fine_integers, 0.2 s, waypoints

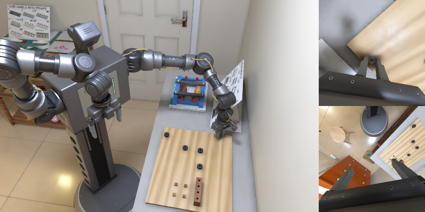R 364 -130 494, 0 0 -100, 0 100 0, 110. L 511 519 27, 0 0 -100, -30 -95 0, 22. Base. Camera 1041 -512 1282, -52 52 -67, 71 70 -1
36407,-13048,49447,7,-31411,-13,11000,51124,51948,2672,31048,-4754,48,2199,0,0,0

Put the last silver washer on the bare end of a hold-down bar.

36440,-13064,49433,7,-31411,-11,11000,51124,51948,3272,31057,-4741,-44,1153,5,3,8
